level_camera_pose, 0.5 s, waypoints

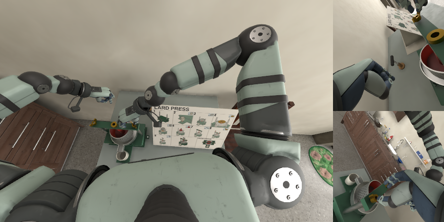R -163 466 162, -21 98 -4, -94 -21 -26, 31, tips 12 16 105, 20 60 105, 6 60 106, -8 33 52. L -295 506 297, 0 100 0, -90 0 -43, 0, tips 18 -37 68, 14 -41 105, 5 -36 63, -8 -34 56. Base. Head -8 64. Camera 738, 0 90 43, 100 0 0
R459617291479598496406479474031t500500500i500500500m500500500r500500500 L426627324500600500410500457000t500500500i500500500m500500500r500500500 B500500500 E500500

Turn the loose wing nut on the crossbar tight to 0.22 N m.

R458615290472596492408471474031t500501500r500501503 Li500501500m500500499
